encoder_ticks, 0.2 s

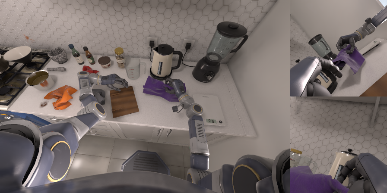R joints 9 1 -6 86 98 -34 -81, 555 -79 553, 60 58 -55, 61 10 78, 6, tips 19 27 108, 20 52 110, 6 45 63, -10 42 56, -22 42 51. L joints 17 45 27 35 53 -112 -110, 530 201 511, 7 -66 -75, -7 74 -67, 60, tips 15 -9 124, 24 -84 125, 6 -84 125, -10 -40 66, -21 -39 59. Torso joints 725. Base. Head 6 57. Camera 103 8 1095, 54 5 -84, 10 -100 0
2147,2060,1976,3028,3164,1656,1124,6,19,27,108,20,52,110,6,45,63,-10,42,56,-22,42,51,2241,2556,2357,2442,2645,769,796,60,15,-9,124,24,-84,125,6,-84,125,-10,-40,66,-21,-39,59,725,0,0,2048,2112,2699

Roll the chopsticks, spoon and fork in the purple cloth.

2148,2056,1979,3011,3201,1644,1073,0,18,32,104,21,42,103,6,45,63,-11,42,56,-22,42,51,2241,2556,2357,2442,2645,769,796,60,15,-9,124,24,-83,125,6,-84,125,-10,-40,66,-21,-40,59,725,0,0,2048,2112,2699
